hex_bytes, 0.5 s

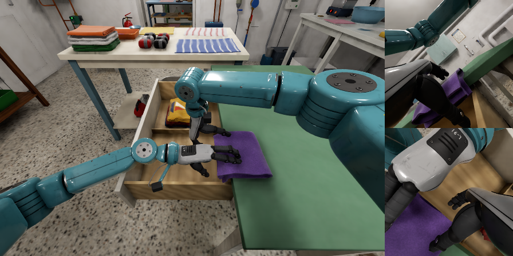R 79 395 319, 77 64 -1, -64 76 3, 90, tips 15 -6 124, 21 100 125, 4 100 125. L 86 399 223, 72 70 -1, -70 71 -3, 96, tips 15 13 123, 21 -105 124, 4 -106 125. Base. Head 0 46. Camera 1217, 0 72 70, 100 0 0

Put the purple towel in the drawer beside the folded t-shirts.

81480C7D49157DF7BC0008007B97F38008397F37FF8517FE81489B5A0800800800000800800800800800800800800800800800800800800
